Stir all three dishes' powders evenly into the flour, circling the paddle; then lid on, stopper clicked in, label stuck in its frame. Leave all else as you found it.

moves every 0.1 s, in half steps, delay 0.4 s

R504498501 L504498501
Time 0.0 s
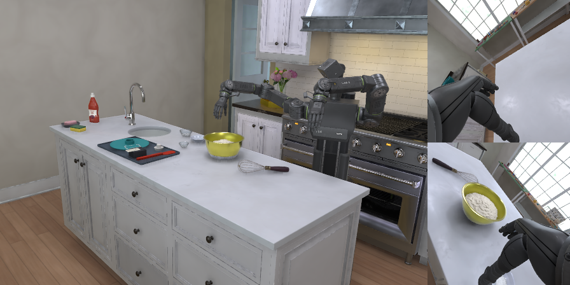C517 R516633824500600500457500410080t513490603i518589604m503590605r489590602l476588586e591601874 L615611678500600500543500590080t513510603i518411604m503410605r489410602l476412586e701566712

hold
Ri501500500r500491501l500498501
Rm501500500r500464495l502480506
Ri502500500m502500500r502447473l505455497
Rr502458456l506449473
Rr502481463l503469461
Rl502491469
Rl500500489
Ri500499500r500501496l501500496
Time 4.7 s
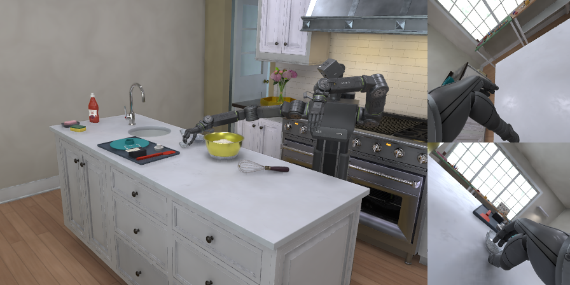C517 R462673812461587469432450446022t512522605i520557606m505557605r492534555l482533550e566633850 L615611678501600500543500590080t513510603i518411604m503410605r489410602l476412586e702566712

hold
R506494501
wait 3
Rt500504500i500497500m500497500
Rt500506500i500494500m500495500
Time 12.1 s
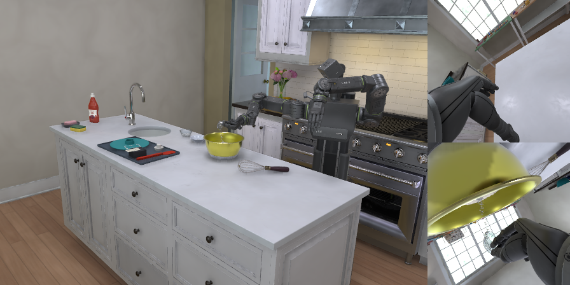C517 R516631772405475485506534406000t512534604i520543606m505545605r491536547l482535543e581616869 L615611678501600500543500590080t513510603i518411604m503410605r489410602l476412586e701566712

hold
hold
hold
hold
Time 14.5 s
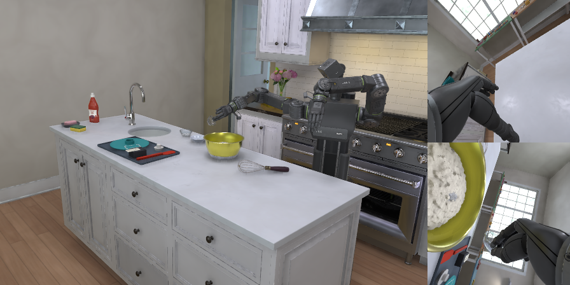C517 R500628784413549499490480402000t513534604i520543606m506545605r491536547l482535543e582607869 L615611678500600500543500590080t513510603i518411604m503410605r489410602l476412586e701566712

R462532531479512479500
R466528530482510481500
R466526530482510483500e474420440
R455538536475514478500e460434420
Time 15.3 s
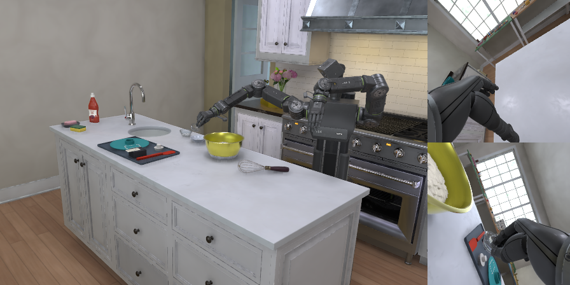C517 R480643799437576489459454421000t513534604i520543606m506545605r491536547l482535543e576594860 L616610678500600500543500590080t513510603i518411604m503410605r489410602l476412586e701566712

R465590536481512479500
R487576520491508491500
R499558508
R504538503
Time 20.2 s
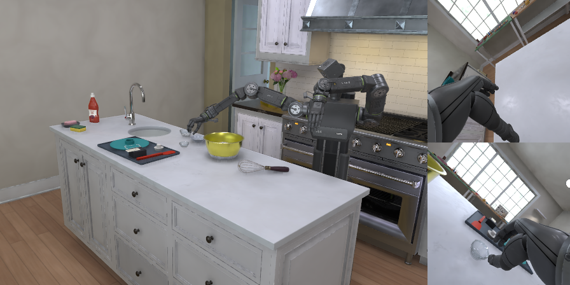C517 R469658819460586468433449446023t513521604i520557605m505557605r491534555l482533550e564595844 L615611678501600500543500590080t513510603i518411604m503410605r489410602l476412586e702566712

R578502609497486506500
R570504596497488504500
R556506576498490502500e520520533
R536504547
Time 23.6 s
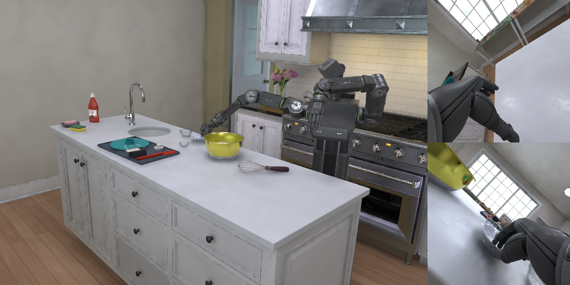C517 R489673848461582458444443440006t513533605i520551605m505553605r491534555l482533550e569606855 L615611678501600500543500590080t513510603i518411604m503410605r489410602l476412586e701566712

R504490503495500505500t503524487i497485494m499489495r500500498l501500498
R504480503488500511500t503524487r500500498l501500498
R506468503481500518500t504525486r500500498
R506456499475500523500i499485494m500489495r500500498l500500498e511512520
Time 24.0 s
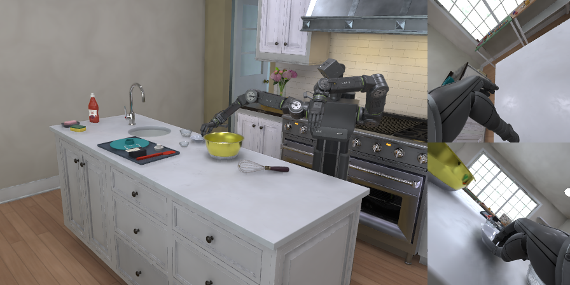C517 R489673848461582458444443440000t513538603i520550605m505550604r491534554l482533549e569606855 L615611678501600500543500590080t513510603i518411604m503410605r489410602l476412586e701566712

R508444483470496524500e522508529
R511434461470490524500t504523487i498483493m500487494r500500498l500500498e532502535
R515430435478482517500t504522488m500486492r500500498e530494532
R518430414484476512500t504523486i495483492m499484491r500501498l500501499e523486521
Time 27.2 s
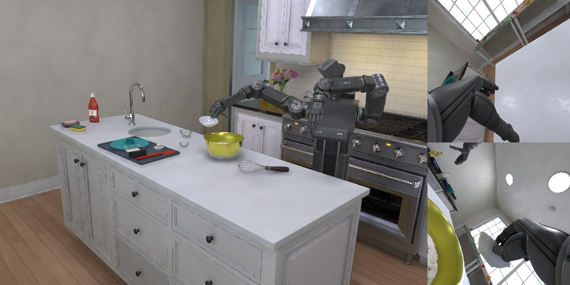C517 R501627785460553425520425437000t513539602i516551606m502547604r492536547l482535543e576595860 L615611678501600500543500590080t513510603i518411604m503410605r489410602l476412586e701566712

R530508490521498551500
R532510490522498549500
R534510488522498549500
R534512486522498549500t506524487i501484493m503485492
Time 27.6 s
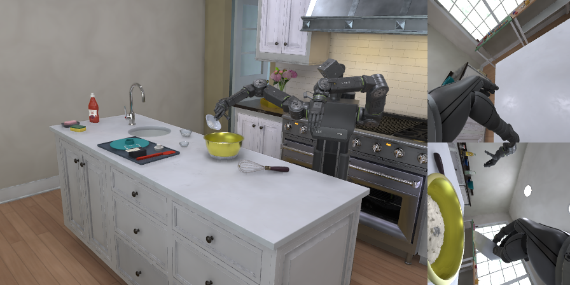C517 R505628784446549431539441429000t511538603i521548605m502549604r492536547l482535543e579593863 L615611678501600500543500590080t513510603i518411604m503410605r489410602l476412586e701566712

R534512486524498550500
R534512486524498550500t505524487m501486493
R534510486524498548500m496488493
R536510487524498548500t506525486i497488494
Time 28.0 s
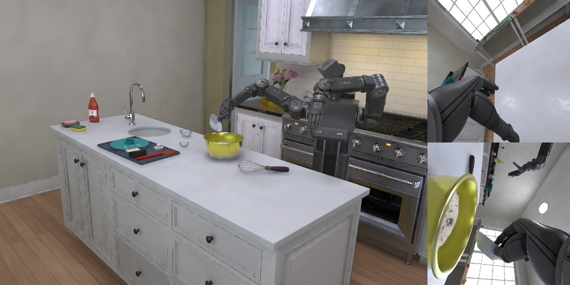C517 R510630781432537437555470422000t509538603i516548604m501549604r492536547l482535543e583593866 L615611678501600500543500590080t513510603i518411604m503410605r489410602l476412586e701566712

R536510487524498548500t508525486m499485491
R534512486524498550500
R534510484524498550500
R534510484524498548500m497486492
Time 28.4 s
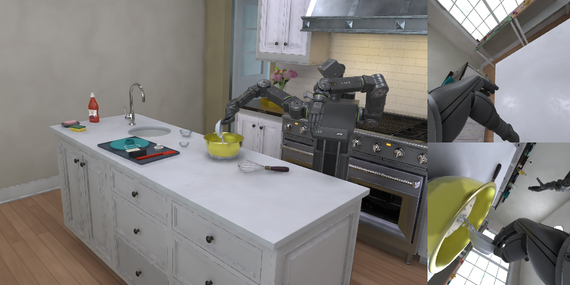C517 R515632779423523441561500420000t509537603i520545604m505550605r492536547l482535543e586595869 L615611678501600500543500590080t513510603i518411604m503410605r489410602l476412586e701566712

R532510486524498548500
R530508488522498543500t509526486
R526506489521498537500
R519502494513498524500
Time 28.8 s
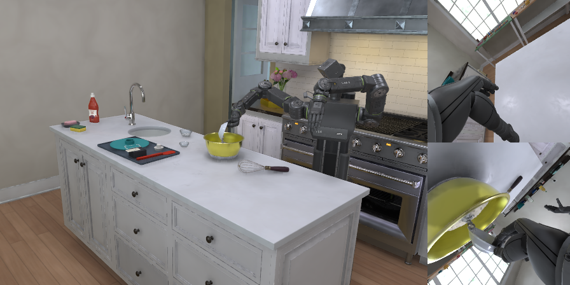C517 R520633777419510443558527423000t509538603i518545604m508550604r492536547l482535543e589598872 L616611678501600500543500590080t513510603i518411604m503410605r489410602l476412586e701566712

R510500497507500511500
Rt510526485i498489495m495486492
hold
hold
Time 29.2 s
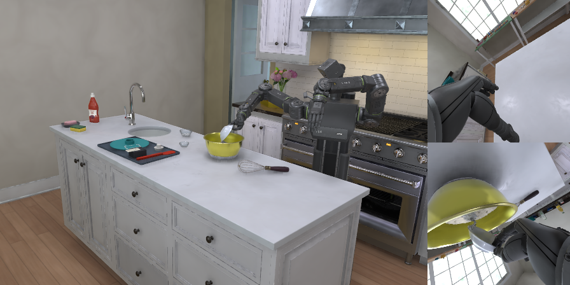C517 R525635774419493442546555430000t509537603i518545604m509550604r492536547l482535543e590601874 L615611678501600500543500590080t513510603i518411604m503410605r489410602l476412586e701566712

Rt510526485i500485493
hold
Rt507527484i500483492m504490494
hold
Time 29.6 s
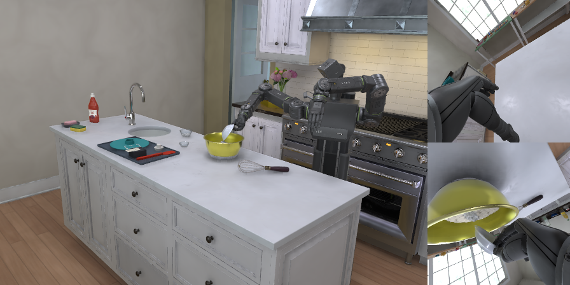C517 R526635773419491442543559432000t510537603i517548605m502549604r492536547l482535543e590601874 L615611678501600500543500590080t513510603i518411604m503410605r489410602l476412586e701566712

R502496502498500498500t504527484m502491495
R493490507492500485500
R482482512484500470500t501526485
R474472517476502454500
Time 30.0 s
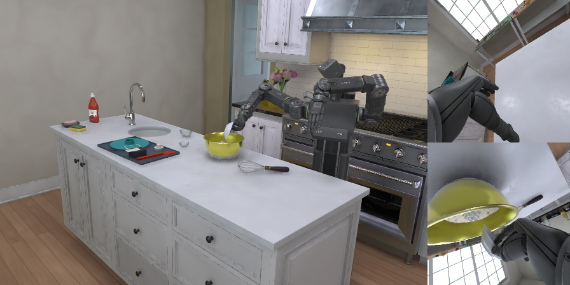C517 R526635773419491442543559432000t514537603i518548605m503546602r492536547l482535543e590601874 L615611678501600500543500590080t513510603i518411604m503410605r489410602l476412586e701566712

R467466518471502444500
R463462519468504437500
R461462523464504435500
R460464527464504435500
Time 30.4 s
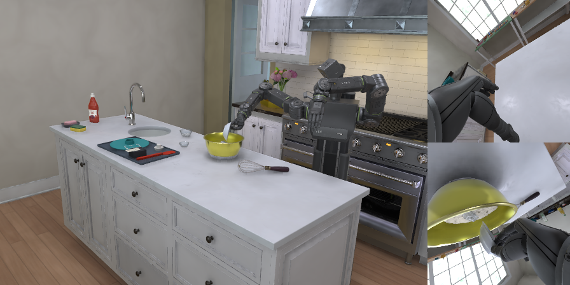C517 R525634774419496442548553429000t515537603i518548605m506547603r492536547l482535543e590599873 L615611678501600500543500590080t513510603i518411604m503410605r489410602l476412586e701566712

R459468537462506436500
R459480561462512438500
R458492587462518440500
R459506611461524442500t501526485i499484493
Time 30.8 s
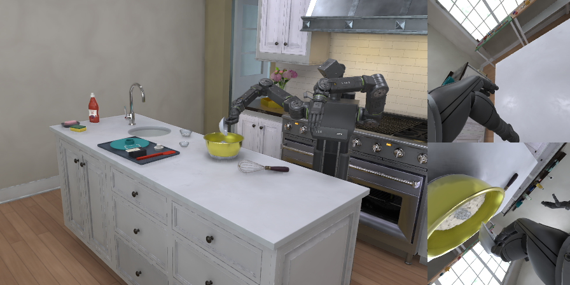C517 R518629777420516442560518422000t515537603i518548605m506547603r492536547l482535543e589592870 L615611678500600500543500590080t513510603i518411604m503410605r489410602l476412586e701566712

R457514621461528442500
R457528625461530444500
R457542625461530444500i495488494m497486492
R457558625461530444500i494490495
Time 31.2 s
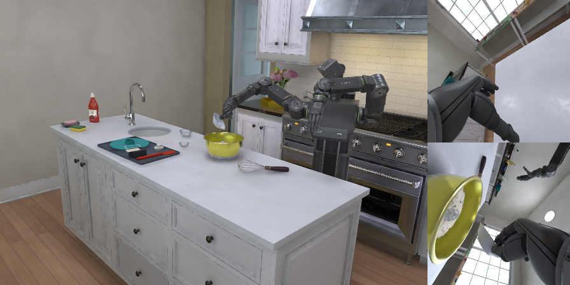C517 R511626785426532441556480419000t515538603i518548605m506547603r492536547l482535543e588591869 L615611678501600500543500590080t513510603i518411604m503410605r489410602l476412586e701566712

R459572622463530445500
R460584618465528447500i495488494
R462592614466528449500t504525486i497486493
R463596610468526451500
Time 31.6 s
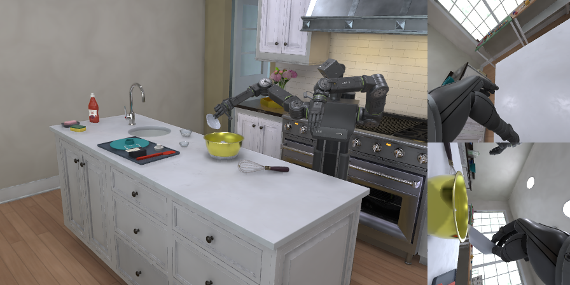C517 R502631809431545444524441423000t513537603i523545604m506551605r492536547l482535543e590594871 L616610678500600500543500590080t513510603i518411604m503410605r489410602l476412586e701566712

R464598604472526452500
R471594581488522452500
R479586554506516454500
R488572527521510461500
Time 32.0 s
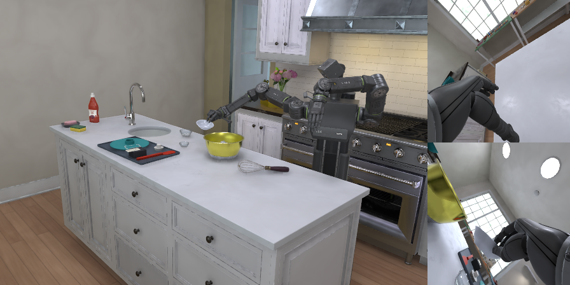C517 R495645831438554443489422438000t512538603i519548605m503549604r492536547l482535543e586602871 L615611678500600500543500590080t513510603i518411604m503410605r489410602l476412586e701566712

R497558510529506468500
R502540500525502477500
R502526498518502484500
R502514500511500491500t503527484i495486493m502488494
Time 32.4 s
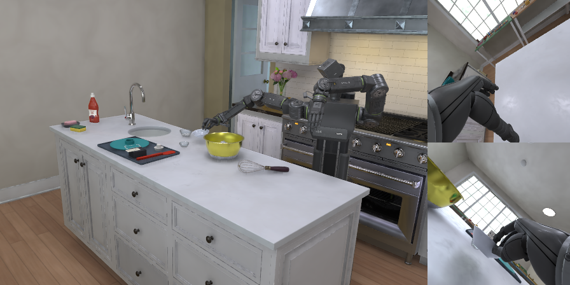C517 R490661846447563443461422450000t513537603i522547605m503549604r492536547l482535543e578611867 L615611678501600500543500590080t513510603i518411604m503410605r489410602l476412586e701566712

hold
R502502500502500498500m500489495
Ri499486494m498490496
hold
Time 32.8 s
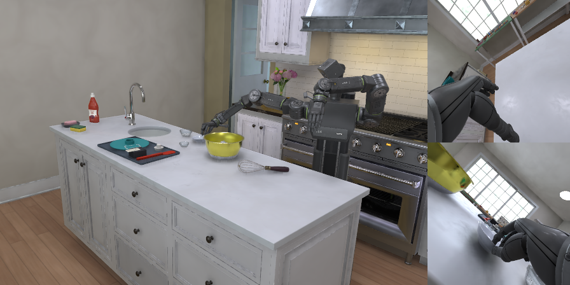C517 R489672848459580456446440441000t513536604i522546604m503548603r492536547l482535543e575609863 L616611678500600500543500590080t513510603i518411604m503410605r489410602l476412586e701566712

R502502500t503521489i500489495m500492496
Rt501508497i499496498m500497498
R502500498t500499500i499500500m499500500
Rt500499500i499501500m500501500
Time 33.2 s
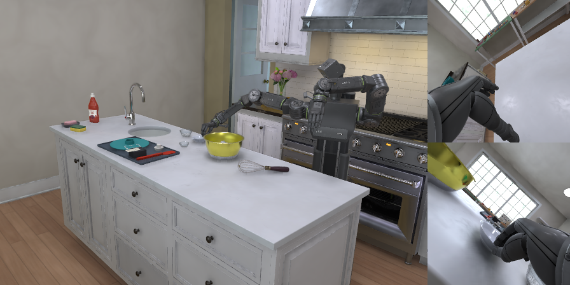C517 R489672848461582457445442440000t511537603i517547604m505548603r492536547l482535543e575609863 L616611678500600500543500590080t513510603i518411604m503410605r489410602l476412586e701566712

Rt500499500i499502500m500502501
Rt500499500i499503500m500503501
R502498500t500493500i500507501m500506501r500500501l500500501
Rt501489500i502509501m500510501r500499504l501498502
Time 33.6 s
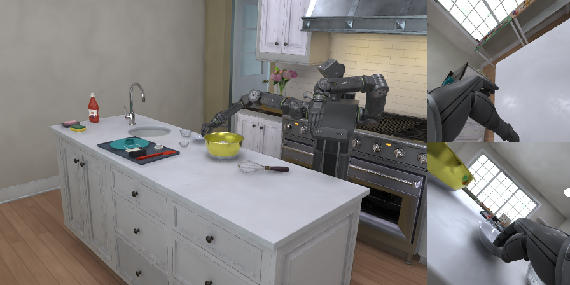C517 R489673848461582458445442440000t512536604i517547604m505549603r492536547l482535543e574609863 L616611678500600500543500590080t513510603i518411604m503410605r489410602l476412586e701566712

Rt501490501i503506501m500507501r500499503l500498504
Ri502502500m500502500r500499506l500499503
Rt500497500i502500500m500498500r500499504
Rr500499504l500500501
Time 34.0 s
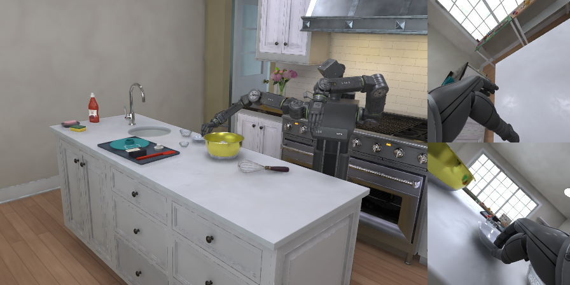C517 R489673848461582458445442440007t511532604i516552605m505553604r492536548l482535543e574609863 L615611678501600500543500590080t513510603i518411604m503410605r489410602l476412586e701566712

Rl500500501
Rl500500501
R504494503l501500501
R513474510l501500503
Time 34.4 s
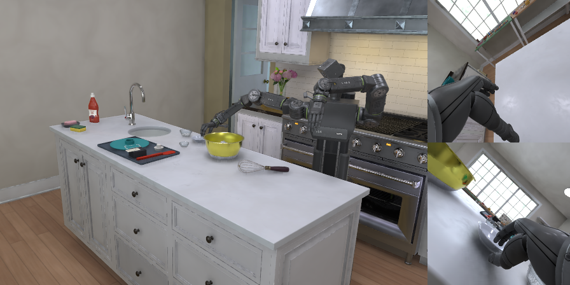C517 R489673848461582458445442440022t512523605i519557605m505558605r492534554l482533547e574609863 L615611678501600500543500590080t513510603i518411604m503410605r489410602l476412586e701566712

R522450519l500500501
R525426526l500500501
R523418521
R515440512l500500501
R507470505
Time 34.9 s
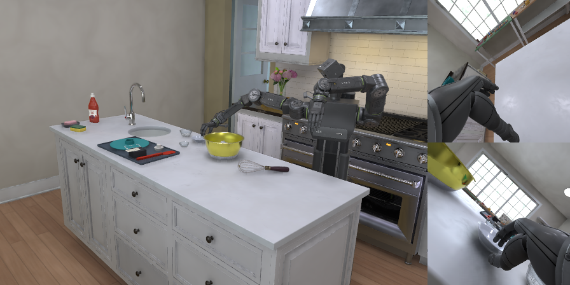C517 R489672848461582458445442440022t512522604i520557605m505557605r492533556l482533549e575608863 L615611678501600500543500590080t513510603i518411604m503410605r489410602l476412586e701566712

hold
hold
hold
R498478512500508498500
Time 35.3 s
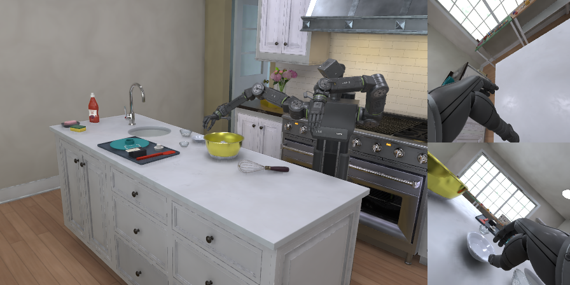C517 R493659852461582458444443440022t512522604i520557605m505557605r492533556l482533550e580599866 L616610678500600500543500590080t513510603i518411604m503410605r489410602l476412586e701566712

R491460521502516498500
R484444532503526496500
R477440539503532494500
R474446545503536494500
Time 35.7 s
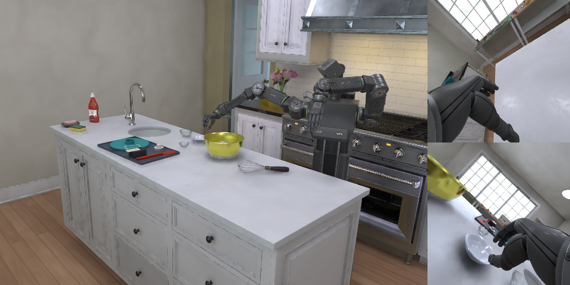C517 R493659852461582458445443440022t512522604i520557605m505557605r492533556l482533550e581598866 L615611678501600500543500590080t513510603i518411604m503410605r489410602l476412586e701566712

R471458549503538494500
R469478548505538495500
R469494548505538495500
R469512548505538495500
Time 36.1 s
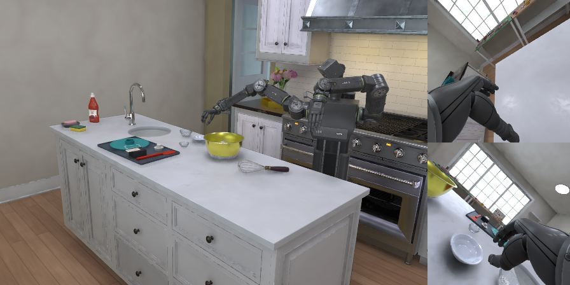C517 R490651857458584464435445447022t512522604i520557605m505557605r492533556l482533550e583593866 L616611678500600500543500590080t513510603i518411604m503410605r489410602l476412586e701566712

R474524545503538494500
R477534539503532494500
R482534532503526496500
R489524521502516498500
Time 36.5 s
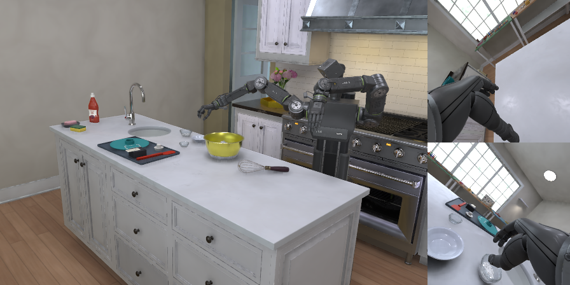C517 R484646865455586475424449461022t512522604i520557605m505557605r492533556l482533550e583589864 L616611678500600500543500590080t513510603i518411604m503410605r489410602l476412586e701566712

R497510510502508500500
hold
R504498501
hold
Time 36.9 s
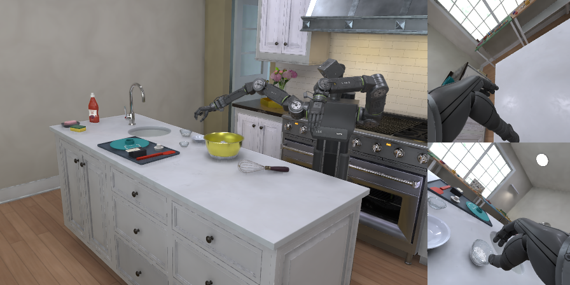C517 R479651874454588487415453478022t512522604i520557605m505557605r492533556l482533550e580592863 L615611678500600500543500590080t513510603i518411604m503410605r489410602l476412586e701566712

R500502500
R486520496
R473544492
R459566490
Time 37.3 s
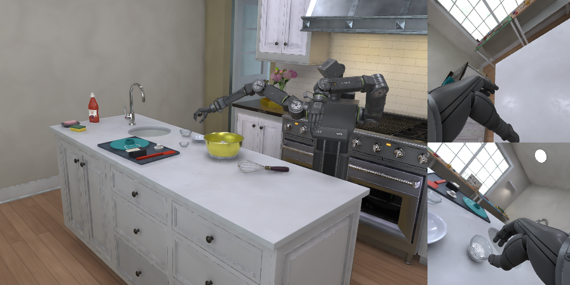C517 R478653875454588490414453481022t512522604i520557605m505557605r492533556l482533550e580593863 L616611678500600500543500590080t513510603i518411604m503410605r489410602l476412586e701566712

R453576490
R457570488
R469554490
R483528492
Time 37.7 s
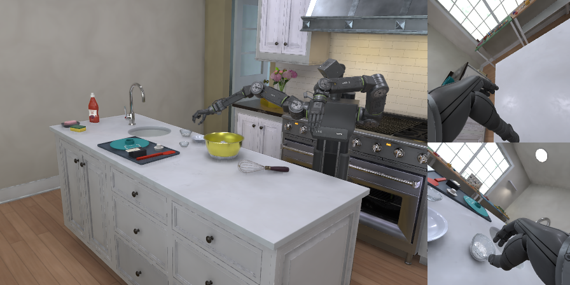C517 R474658874454588490414453481022t512522604i520557605m505557605r492533556l482533550e577596862 L616610678500600500543500590080t513510603i518411604m503410605r489410602l476412586e701566712

hold
hold
R504498501
hold
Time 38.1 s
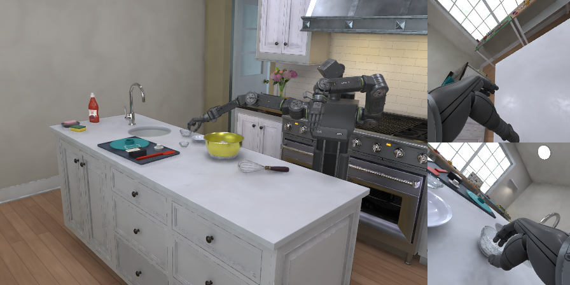C517 R467670873454588489414453481022t512522604i520557605m505557605r492533556l482533550e569611856 L615611678501600500543500590080t513510603i518411604m503410605r489410602l476412586e701566712

hold
Rt500502500i500498500m500498500
Rt500504500i500495500m500496500
hold
Rt500504500i500495500m500496500
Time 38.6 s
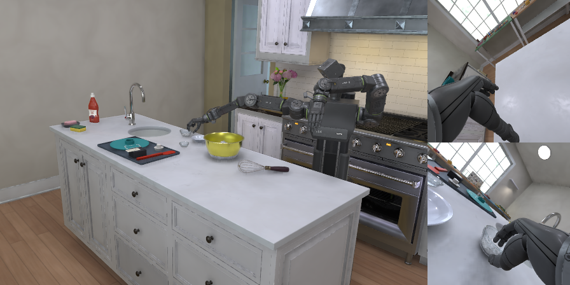C517 R466671872454588490414453481022t512522604i520557605m505557605r492533556l482533550e567613855 L616610678500600500543500590080t513510603i518411604m503410605r489410602l476412586e702566712

Rt500504500i500495500m500496500
Ri500495500m500496500
Rt500504500i500495500m500496500
Rt500504500i500495500m500496500
Rt500504500i500495500m500496500
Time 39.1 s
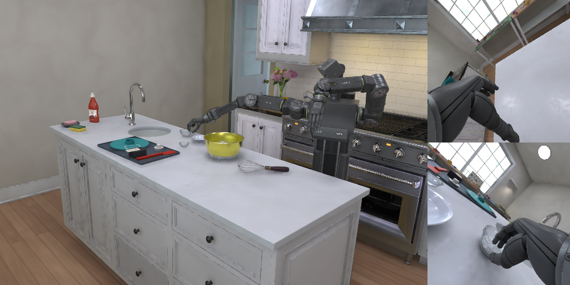C517 R466671872454588490414453481014t512526604i520552605m505553605r492533556l482533550e567613855 L616611678501600500543500590080t513510603i518411604m503410605r489410602l476412586e701566712

Rt500501500i500496500m500496501
Rt500499500i499499500m500496501
Rt501507498i498495498m500498499
Rt502521492i497490495m500494495r500501498l500500498
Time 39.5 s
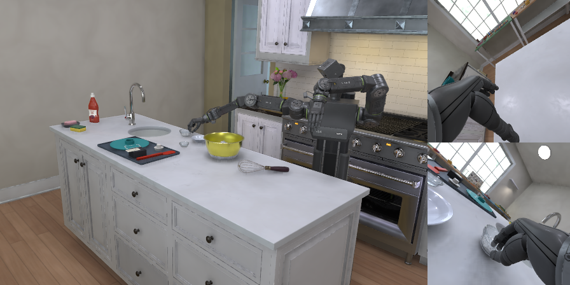C517 R466671872454588490414453481004t512530605i520546606m505548605r492533556l482533550e567613855 L615611678501600500543500590080t513510603i518411604m503410605r489410602l476412586e701566712

Rt505532484i497487494m499489492r500500497l501500498
R504494501t505528487i498492496m499490494
R506478499500500502500t506526488m499491495r500500498l501500498
R508458497499498504500t506525489r500500498
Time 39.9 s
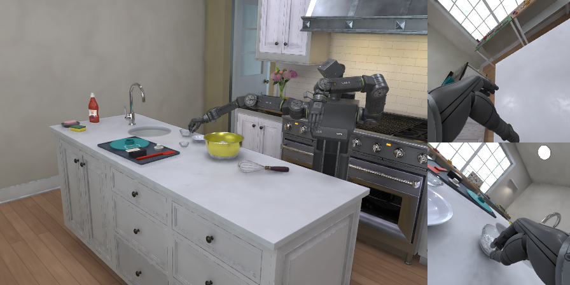C517 R466671872454588490414453481002t512529605i520543606m505544606r492533556l482533550e567613855 L616611678501600500543500590080t513510603i518411604m503410605r489410602l476412586e701566712

R516434486497496508500t505523489i498490495m498490494r500500498l500500498
R522420469497490508500
R534416444497482508500t504524489i497489495m496487493r500500498l500500498
R541420423497476506500t505526487i497487494m496486492r500500498
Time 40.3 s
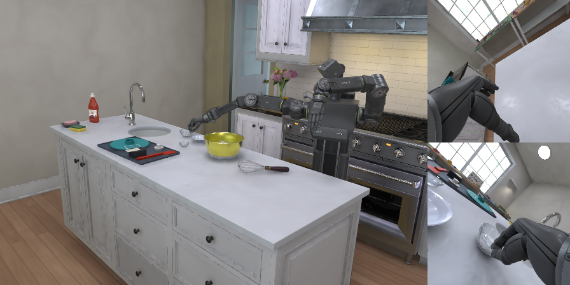C517 R466670872454588490414453481000t511532604i519542605m507545605r492534553l483533548e568613855 L615611678501600500543500590080t513510603i518411604m503410605r489410602l476412586e701566712

R546428411497472504500t506529485i497485493m496484491r500500498l500501498
R549434406498470502500t506530483m496484490
R549440406498470500500i494488494r499501499
R549442404498470500500l500501499e524440489
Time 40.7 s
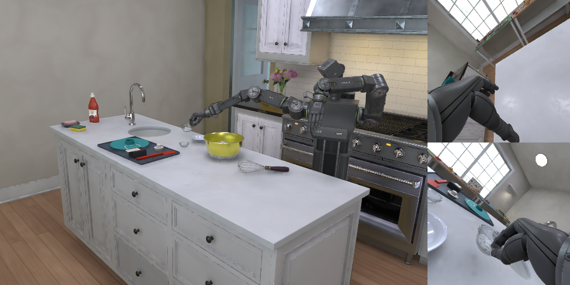C517 R469658867451586487417449477000t512533604i518543605m508545605r492533551l482533546e574601860 L615610678501600500543500590080t513510603i518411604m503410605r489410602l476412586e702566712

R551446404498468500500
R552452400498468500500t507531482i494490495m497483489r500501499
R554458400498468500500
R554464398498468500500
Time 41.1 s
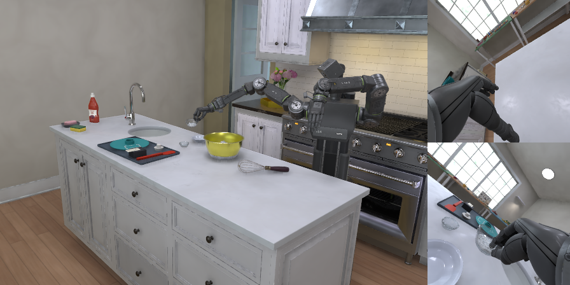C517 R477646850453585478423448464000t511533604i522541605m506546605r492534549l482534544e581589862 L615611678501600500543500590080t513510603i518411604m503410605r489410602l476412586e701566712

R554470396498466500500
R552474396498466500500
R553480394498466500500t508531483i494488495r500501499
R555486394498466500500
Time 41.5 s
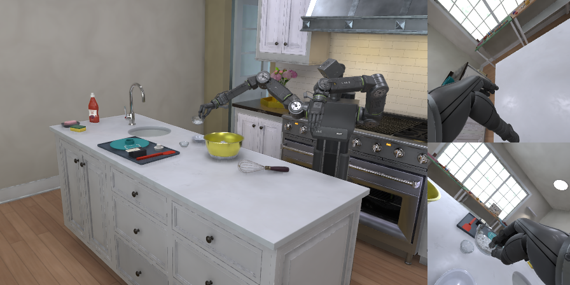C517 R485637832458585470431448450000t511533604i523541605m506546605r492535548l482535543e585579860 L615611678501600500543500590080t513510603i518411604m503410605r489410602l476412586e701566712

R555490394498466500500i495486493
R552492396498468500500i498481491m498485491
R549494408498472500500i498481490m499488492
R540494425498476500500i496483491
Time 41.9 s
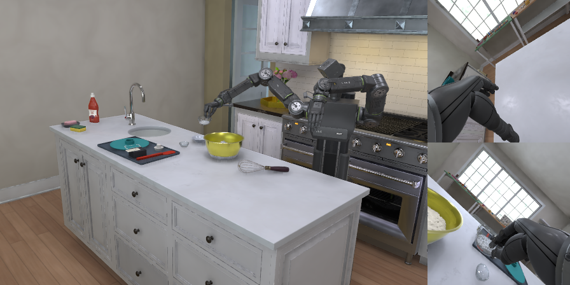C517 R494632813464585462442448437000t511533604i521542605m506546605r492535547l482535543e587574858 L615611678501600500543500590080t513510603i518411604m503410605r489410602l476412586e701566712

R526496453498484500500
Rt505531482i496485492
hold
hold
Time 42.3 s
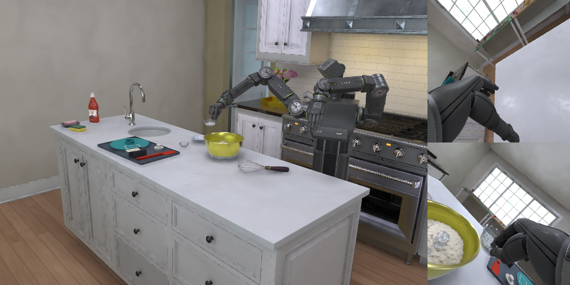C517 R504631794472585456456448427000t514532604i520543606m505543604r492536547l482535543e586573855 L615611678501600500543500590080t513510603i518411604m503410605r489410602l476412586e701566712

R504498503498500502500t504530483i496483492m500488492
hold
hold
Ri495484492m499485491
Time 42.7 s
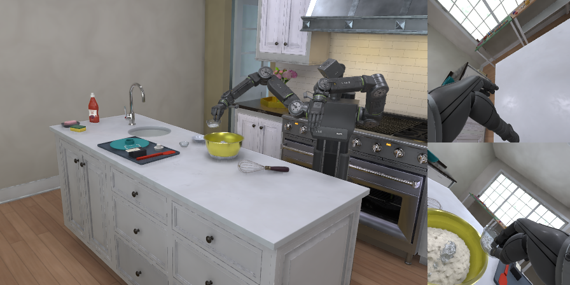C517 R507631788476585454461448424000t514533604i519544606m504544604r492536547l482535543e585573854 L615611678501600500543500590080t513510603i518411604m503410605r489410602l476412586e701566712

hold
hold
hold
R504496501502500502500
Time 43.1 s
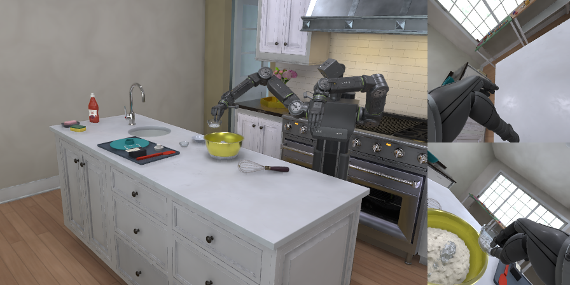C517 R507631788475585453461447425000t513533604i521543606m505545604r492536547l482535543e585573854 L615611678501600500543500590080t513510603i518411604m503410605r489410602l476412586e701566712

R503494496510496513500
R503492492519492525500
R503490490527488536500
R506490489531488540500t504529484
